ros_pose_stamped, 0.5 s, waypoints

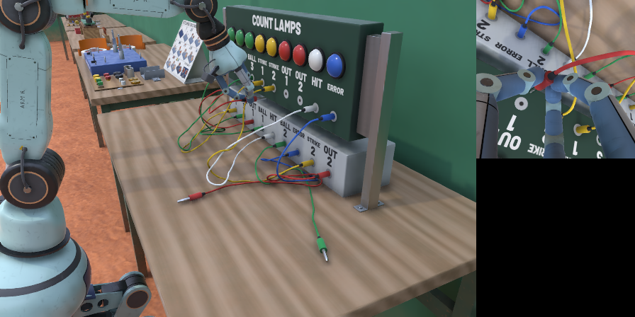R 508 -60 190, 42 -1 -91, -8 100 -5, 5, tips 0 -22 145, 1 2 144, -7 1 147. Base. Camera 113 -923 473, 35 83 -43, 91 -41 -3
pose: {position: {x: 0.5076, y: -0.0597, z: 0.1898}, orientation: {x: -0.043, y: 0.976, z: -0.015, w: 0.213}}
gripper: {position: 0.0047}
thumb: {thumb_x: 0.0000, thumb_y: -0.0215, thumb_z: 0.1448}
index: {index_x: 0.0015, index_y: 0.0016, index_z: 0.1444}
middle: {middle_x: -0.0073, middle_y: 0.0011, middle_z: 0.1474}
base: {forward: 0.0000, left: 0.0000, turn_left: 0.000}

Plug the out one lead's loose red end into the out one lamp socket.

pose: {position: {x: 0.5226, y: -0.0577, z: 0.1889}, orientation: {x: -0.047, y: 0.974, z: -0.015, w: 0.223}}
gripper: {position: 0.0313}
thumb: {thumb_x: 0.0000, thumb_y: 0.0038, thumb_z: 0.1307}
index: {index_x: -0.0287, index_y: -0.0163, index_z: 0.1144}
middle: {middle_x: 0.0298, middle_y: -0.0169, middle_z: 0.1124}
